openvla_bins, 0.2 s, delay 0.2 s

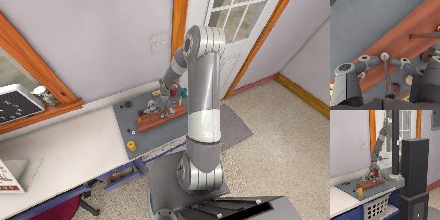R -20 32 971, -10 67 73, -96 -25 10, 23, tips 0 -24 158, 30 124 157, 0 22 160, -30 124 158. Base. Head -15 56. Camera 1662, 0 -57 -82

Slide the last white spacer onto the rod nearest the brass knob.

128 114 108 128 128 128 39 128 128 128 128 128 128 128 128 128 128 128 128 128 128 128 128 128
